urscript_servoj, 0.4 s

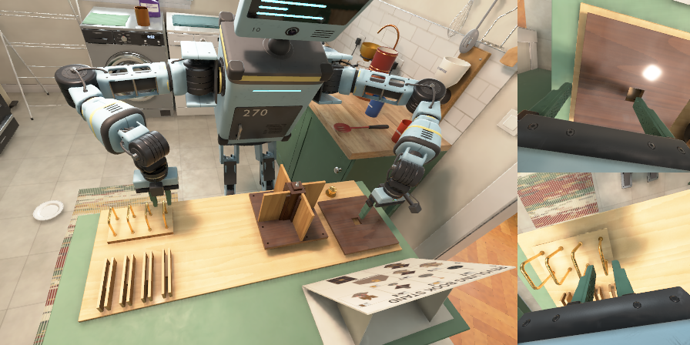R joints 114 83 -98 125 86 -84 -138, 368 -396 124, 0 0 -100, 0 100 0, 28. L joints 127 52 -125 100 -85 65 -136, 496 329 72, 0 0 -100, -1 -100 0, 104. Torso joints 437. Base. Camera 880 -308 749, -66 27 -70, 25 96 13
servoj([1.9896, 1.4571, -1.7184, 2.1878, 1.4959, -1.4587, -2.4068]) # right
rq_move(189) # right
servoj([2.2179, 0.9156, -2.1848, 1.7453, -1.4894, 1.1321, -2.3814]) # left
rq_move(14) # left
set_torso([0.437])
set_base([0.000, 0.000, 0.0000])

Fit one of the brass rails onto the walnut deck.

servoj([1.9340, 1.4458, -1.7444, 2.1733, 1.4463, -1.3963, -2.4027]) # right
rq_move(208) # right
set_base([0.000, 0.000, 0.0001])
